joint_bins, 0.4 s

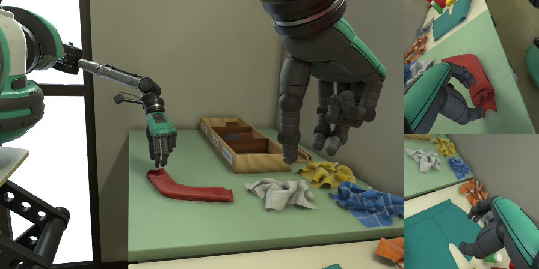R joints -4 103 23 101 112 -61 -12, 503 -380 278, -1 1 -100, 89 45 0, 49, tips 15 15 125, 23 79 126, 6 79 126, -10 40 66, -22 39 59. L joints 54 83 -63 122 104 -50 -48, 387 222 52, 0 0 -100, -26 97 0, 46, tips 15 -17 124, 24 -77 126, 6 -77 126, -10 -40 66, -21 -39 59. Torso joints 219. Base. Camera 312 -685 377, 22 94 -26, 98 -21 4

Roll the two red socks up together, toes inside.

128 128 128 128 128 128 128 131 128 128 128 128 128 128 128 128 128 128 128 128 128 128 128 120 130 125 122 141 139 109 141 128 131 128 128 126 128 128 125 128 128 128 128 128 128 128 128 128 128 128
